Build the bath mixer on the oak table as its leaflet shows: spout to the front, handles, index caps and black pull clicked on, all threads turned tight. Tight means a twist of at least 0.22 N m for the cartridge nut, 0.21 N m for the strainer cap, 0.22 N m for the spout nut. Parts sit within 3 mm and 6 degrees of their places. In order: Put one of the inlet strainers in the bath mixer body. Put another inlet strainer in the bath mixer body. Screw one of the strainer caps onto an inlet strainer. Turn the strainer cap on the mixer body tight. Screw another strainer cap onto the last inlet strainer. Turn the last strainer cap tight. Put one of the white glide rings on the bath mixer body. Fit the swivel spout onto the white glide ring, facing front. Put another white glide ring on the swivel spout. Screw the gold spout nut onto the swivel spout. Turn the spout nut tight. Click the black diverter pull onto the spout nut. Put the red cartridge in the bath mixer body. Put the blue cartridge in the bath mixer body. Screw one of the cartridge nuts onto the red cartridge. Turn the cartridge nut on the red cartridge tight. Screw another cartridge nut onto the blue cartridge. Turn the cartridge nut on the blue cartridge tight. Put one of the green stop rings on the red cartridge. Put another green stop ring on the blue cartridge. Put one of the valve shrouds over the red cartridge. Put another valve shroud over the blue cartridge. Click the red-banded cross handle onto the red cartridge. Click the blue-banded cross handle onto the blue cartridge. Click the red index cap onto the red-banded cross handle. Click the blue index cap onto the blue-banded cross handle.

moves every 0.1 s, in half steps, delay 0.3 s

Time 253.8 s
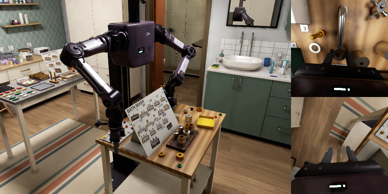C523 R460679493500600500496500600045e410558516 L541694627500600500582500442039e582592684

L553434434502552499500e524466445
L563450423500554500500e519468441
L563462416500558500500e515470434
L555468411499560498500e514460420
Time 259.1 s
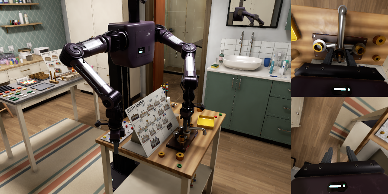C523 R460679493500600500496500600045e410558516 L561681550501600500449500414039e567576616

L497506507
hold
hold
L499496506
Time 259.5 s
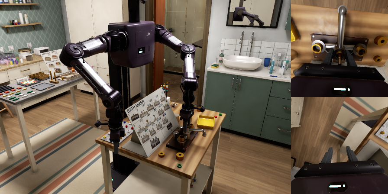C523 R460679493500600500496500600045e410558517 L561683550500600500449500414039e566577615

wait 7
L499496506499500498512
L499498506500500500500
hold
hold
hold
L501490502
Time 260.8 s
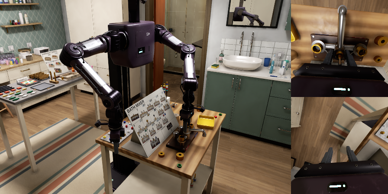C523 R460679493500600500496500600045e410558516 L561683550500600500449500414045e566578615

L499476503
L499452506
L499430510
L503422524
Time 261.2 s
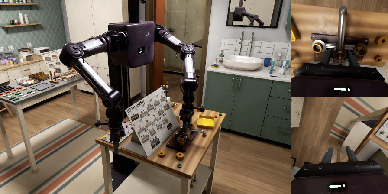C523 R460679493500600500496500600045e410558516 L561682550500600500449500414051e567576616

L506426543
L510446569
L514472593
L516498608
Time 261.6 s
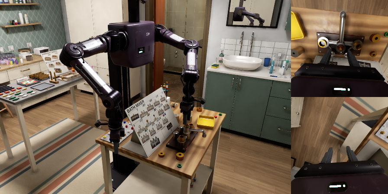C523 R460679493500600500496500600045e410558516 L561667554501600500449500414051e576568622

L517518614501502502500
L517526617e534502587
L514526616500500500503
L505528613500500500500
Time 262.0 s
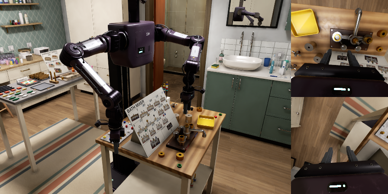C523 R460679493500600500496500600045e410558516 L564663574500600500448500414051e588567642

L491530614
L471532608
L450532600
L430530589
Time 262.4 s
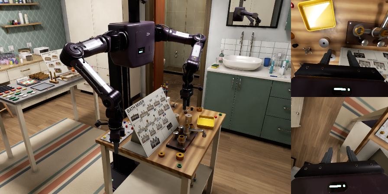C523 R460679493500600500496500600045e410558516 L566669599500600500448500415054e593568663

L416528574500502500500e492524521
L406528564e492530503
L402528559e490538495
L404534558e485548491
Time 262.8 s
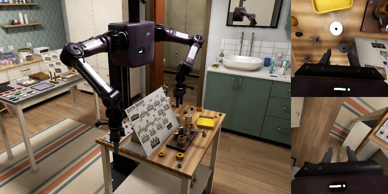C523 R460679493500600500496500600045e410558516 L554676620500600500448500415054e592572674

L407540556e479554489
L422548549e478552491
L442554536e477548498
L467548523e479538508
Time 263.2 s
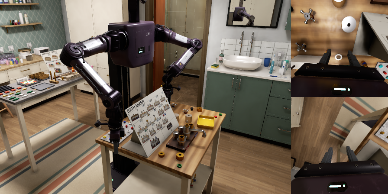C523 R460679493500600500496500600045e410558516 L532684633500600500447500415054e588583673

L488536510e485524514
L499522503e492510510
Le498502504
L499500503
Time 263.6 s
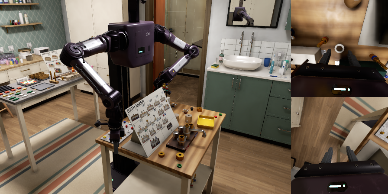C523 R460679493500600500496500600045e411558516 L521694640500600500447500415054e584591674

hold
hold
hold
hold
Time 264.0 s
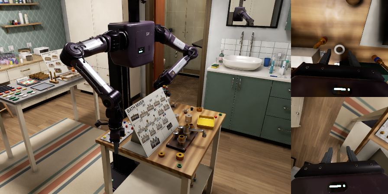C523 R460679493500600500496500600045e411557516 L521696640500600500447500415054e583592674

hold
hold
L498502501
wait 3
L501512502
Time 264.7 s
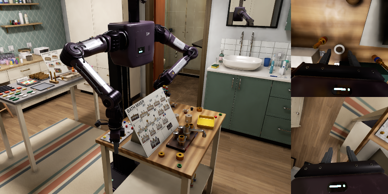C523 R460679493500600500496500600045e411557516 L521697639500600500447500415054e583592674

L501526502
L499530503
L501524502
L501512502
L501504502
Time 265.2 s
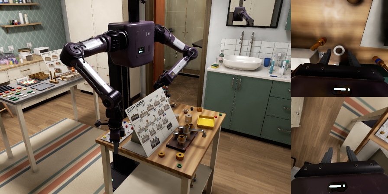C523 R460679493500600500496500600045e411557516 L521700639500600500447500415054e582594673

hold
L499500503500500500481
hold
hold
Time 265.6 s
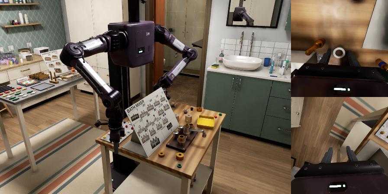C523 R460679493500600500496500600045e411557516 L522703639500600500447500415054e582594673

hold
hold
hold
hold
hold
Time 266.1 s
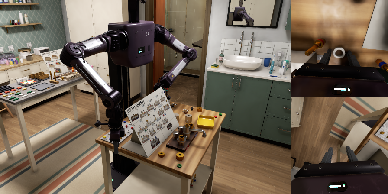C523 R460679493500600500496500600045e411557516 L522703639500600500447500415046e582594672

L504486500500500500496
L513472494
L534464483
L556460469
L577458457
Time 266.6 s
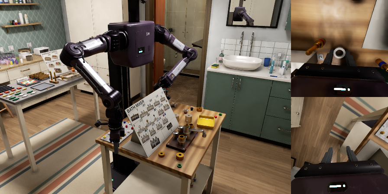C523 R460679493500600500496500600045e411557516 L522701639500600500447500415038e583593673

L591460450500502500500e526450496
L596462447
L597462444
L590462441500502500500
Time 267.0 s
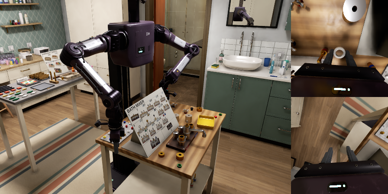C523 R460679493500600500496500600045e411558516 L536692631500600500447500415038e588583675

L583462433
L568460420
L550458407e506476430
L528460398499502498500
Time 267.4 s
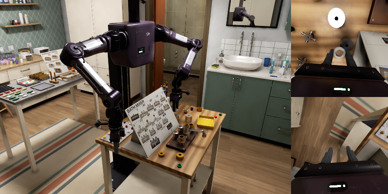C523 R460679493500600500496500600045e410558516 L557684617500600500446500416038e591575672

L508462393
L494462393
L487462393
L484464392500502500500
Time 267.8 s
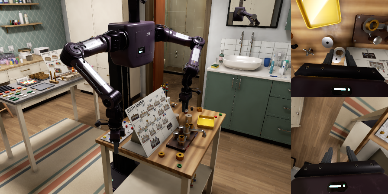C523 R460679493500600500496500600045e410558516 L567675595500600500445500417038e590572654

L482466393
L484470399
L486480410
L489494434
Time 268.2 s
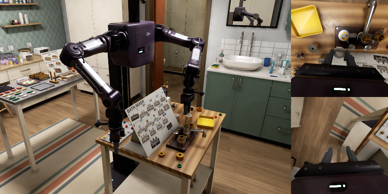C523 R460679493500600500496500600045e410558516 L564667570500600501444500417038e583570633

L493510455
L497532481
L499546498
L500542504
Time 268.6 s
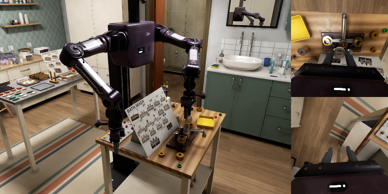C523 R460679493500600500496500600045e410558516 L561664552500600501444501417038e573570619

L500528504
L500514504
hold
hold
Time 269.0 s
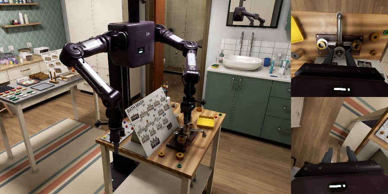C523 R460679493500600500496500600045e410558516 L561673550500600500444500417038e570574617

hold
hold
hold
hold
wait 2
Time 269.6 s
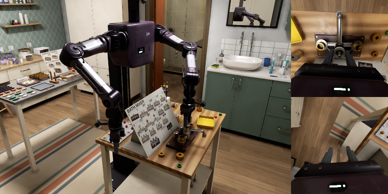C523 R460679493500600500496500600045e410558516 L561674550500600500444500417038e570575617

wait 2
L501502502
L501506502
L500508504
L499508506
L499508503
L499506503
L499504503
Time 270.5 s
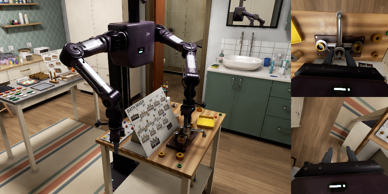C523 R460679493500600500496500600045e410558516 L561676550500600500444500417038e569575617

hold
hold
L500500504
R504498502 L500500504500500500513
